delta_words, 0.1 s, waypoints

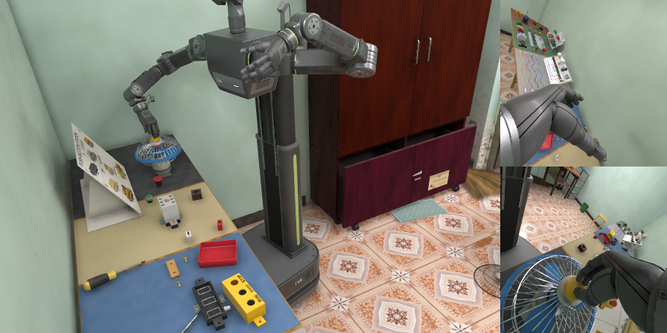R -488 706 1593, 0 100 0, 62 0 -79, 9, tips 13 29 103, 20 50 105, 5 52 104, -8 33 55, -18 33 50. L -41 276 1048, -97 22 6, -2 -34 94, 81, tips 13 10 103, 18 -89 104, 3 -89 105, -11 -90 102, -24 -88 86. Base. Camera 891, -5 49 87, 100 9 0

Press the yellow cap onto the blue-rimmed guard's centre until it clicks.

R right 1 down 11 away 1 tipaway 0 open 7t499495501i500503501m500502501r500500500l500500500 L right 1 B500500500
